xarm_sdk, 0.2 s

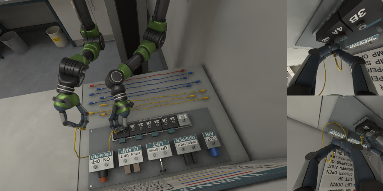R 604 -284 166, 68 15 -72, -46 85 -26, 0, tips 0 -4 142, 12 0 143, -12 12 146. L 623 -145 79, 61 -35 -71, 69 68 26, 0, tips 0 3 142, 12 3 142, -12 -13 147. Base. Camera 813 -20 707, -48 4 -87, 17 98 -5
right.set_servo_cartesian([603.8, -283.6, 165.9, -160.2, 40.2, -138.2])
right.set_gripper_position(0)
right.move_thumb(0.0, -4.3, 142.4)
right.move_index(11.5, -0.2, 142.8)
right.move_middle(-11.5, 12.3, 146.3)
left.set_servo_cartesian([623.1, -145.1, 78.8, 160.1, 40.8, 121.2])
left.set_gripper_position(0)
left.move_thumb(0.0, 3.3, 141.5)
left.move_index(11.5, 3.1, 141.8)
left.move_middle(-11.5, -13.3, 146.9)
base.move(0.0, 0.0, 0.0)

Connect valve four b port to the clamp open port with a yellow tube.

right.set_servo_cartesian([603.8, -283.8, 165.9, -160.3, 40.2, -138.2])
right.move_thumb(0.0, 7.0, 136.0)
right.move_index(11.5, -5.0, 140.0)
right.move_middle(-11.5, -2.6, 140.2)
left.set_servo_cartesian([622.4, -144.9, 75.8, 160.1, 40.4, 121.2])
left.move_thumb(0.0, -25.5, 120.6)
left.move_index(11.5, 20.9, 129.4)
left.move_middle(-11.5, 20.7, 128.0)
base.move(-0.2, -0.2, 0.0)
